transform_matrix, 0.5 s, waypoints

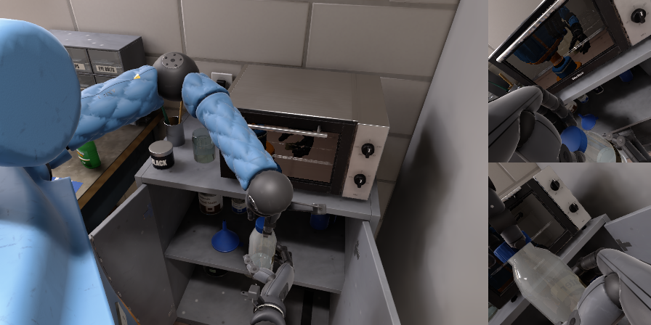R 459 90 909, 5 98 -19, 100 -6 -1, 55, tips 17 11 123, 27 81 124, 6 83 124, -16 83 121. L 462 84 1021, -2 6 -100, -50 -87 -4, 32, tips 17 -23 123, 26 -70 124, 6 -71 124, -14 -66 121. Camera 154 -334 1574, 41 69 -60, 86 -52 0
right matrix: 0.023 0.998 0.054 0.459 0.190 -0.057 0.980 0.090 0.982 -0.013 -0.191 0.909; gripper: 0.055; thumb: 0.017 0.011 0.123; index: 0.027 0.081 0.124; middle: 0.006 0.083 0.124; ring: -0.016 0.083 0.121
left matrix: 0.867 -0.497 -0.023 0.462 -0.495 -0.867 0.059 0.084 -0.050 -0.040 -0.998 1.021; gripper: 0.032; thumb: 0.017 -0.023 0.123; index: 0.026 -0.070 0.124; middle: 0.006 -0.071 0.124; ring: -0.014 -0.066 0.121

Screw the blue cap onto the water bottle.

right matrix: 0.009 0.999 0.048 0.459 0.188 -0.049 0.981 0.090 0.982 0.000 -0.188 0.911; gripper: 0.040; thumb: 0.019 0.039 0.118; index: 0.026 0.067 0.122; middle: 0.006 0.075 0.123; ring: -0.017 0.078 0.121
left matrix: 0.215 -0.977 0.002 0.461 -0.975 -0.215 0.056 0.086 -0.054 -0.014 -0.998 1.020; gripper: 0.017; thumb: 0.020 -0.051 0.115; index: 0.025 -0.055 0.120; middle: 0.006 -0.061 0.121; ring: -0.015 -0.066 0.121
